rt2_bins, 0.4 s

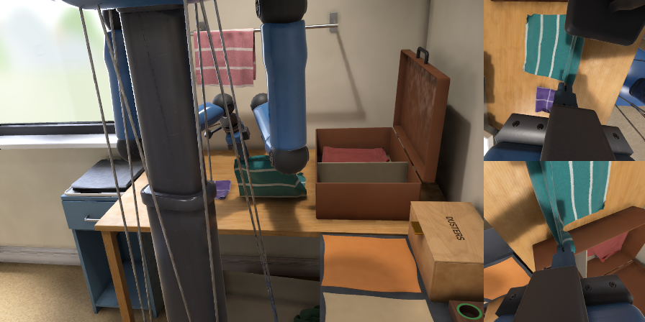R 410 -111 963, 36 -20 -91, 93 20 32, 3. L 381 31 964, 35 -12 -93, -93 -20 -32, 2. Base. Camera -895 -507 1516, 85 37 -38, 37 -93 -8

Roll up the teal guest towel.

0 105 123 104 125 143 128 244 105 123 104 124 145 128 243 128 128 128
